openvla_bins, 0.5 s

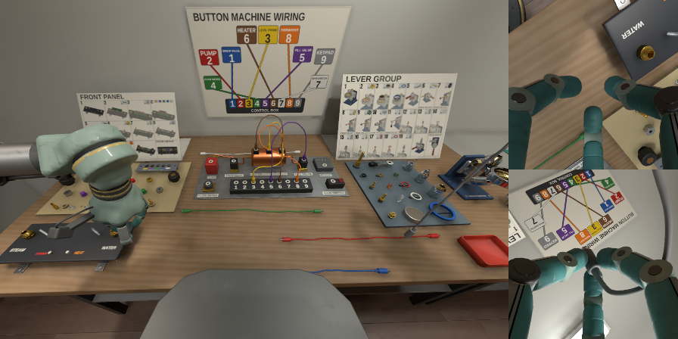R 426 -174 251, -64 -22 73, -49 -61 -62, 11, tips 0 -14 147, 11 6 147, -11 6 147. L -308 142 433, -29 71 64, -96 -22 -20, 25, tips 0 20 147, 17 -10 147, -18 -10 147. Base. Head 0 42. Camera 547, 0 -74 -68

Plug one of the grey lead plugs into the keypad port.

48 123 165 106 103 85 0 128 128 128 128 128 128 128 128 127 127 128 128 128 128 128 43 128 128 128 128 128 128 128 128 128 128 128 128 128 128
